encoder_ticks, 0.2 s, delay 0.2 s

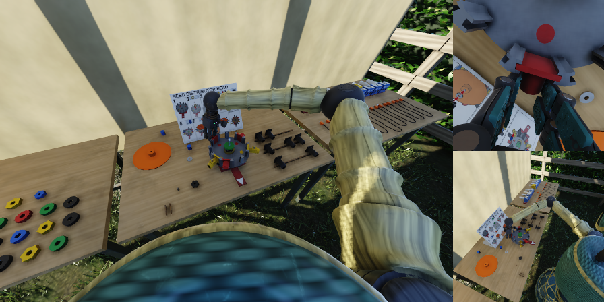R joints 95 25 77 95 90 70 -157, 780 46 908, 11 13 -99, -74 67 0, 26. Torso joints 645. Base. Head -4 48. Camera 129 -6 1492, 67 -4 -74, -6 -100 0
3133,2334,2919,3134,3076,2839,257,26,645,0,0,2048,2006,2594

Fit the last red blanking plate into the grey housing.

3131,2333,2920,3133,3075,2839,257,40,646,0,0,2048,2006,2594
